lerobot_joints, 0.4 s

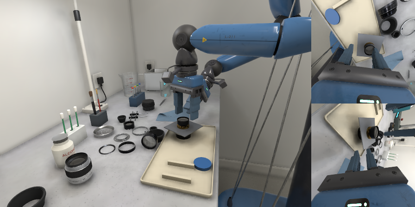R joints 7 -25 93 60 -43 6, 378 -119 68, 62 52 -59, 45 38 81, 22. L joints -32 7 88 0 -94 -115, 419 1 106, 1 0 -100, 54 -84 1, 57. Torso joints 831. Base. Camera 544 517 330, -5 -94 -33, -99 8 -7
{"right_j1.pos": 6.9, "right_j2.pos": -25.0, "right_j3.pos": 93.5, "right_j4.pos": 59.8, "right_j5.pos": -43.4, "right_j6.pos": 6.3, "right_grip.pos": 23, "left_j1.pos": -32.3, "left_j2.pos": 6.9, "left_j3.pos": 87.9, "left_j4.pos": 0.0, "left_j5.pos": -94.4, "left_j6.pos": -115.3, "left_grip.pos": 60, "t1.pos": 830.7, "forward.pos": 0.0, "left.pos": 0.0, "turn_left.pos": 0.0}

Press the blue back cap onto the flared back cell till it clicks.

{"right_j1.pos": 9.9, "right_j2.pos": -26.1, "right_j3.pos": 102.8, "right_j4.pos": 41.8, "right_j5.pos": -53.0, "right_j6.pos": 21.1, "right_grip.pos": 23, "left_j1.pos": -26.0, "left_j2.pos": 2.7, "left_j3.pos": 91.9, "left_j4.pos": 0.0, "left_j5.pos": -94.6, "left_j6.pos": -75.5, "left_grip.pos": 60, "t1.pos": 830.7, "forward.pos": 0.0, "left.pos": 0.0, "turn_left.pos": 0.0}
